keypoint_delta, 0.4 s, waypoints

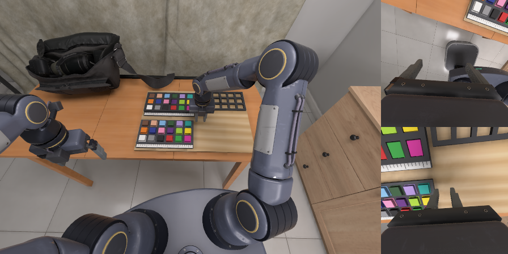R 50 647 476, 0 100 -1, 100 0 -2, 28. L -327 464 193, 0 100 0, 99 0 17, 110. Base. Camera 716, 0 83 55, 100 0 0

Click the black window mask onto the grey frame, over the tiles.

R593501627501501501501501501 L500500500 B500500500
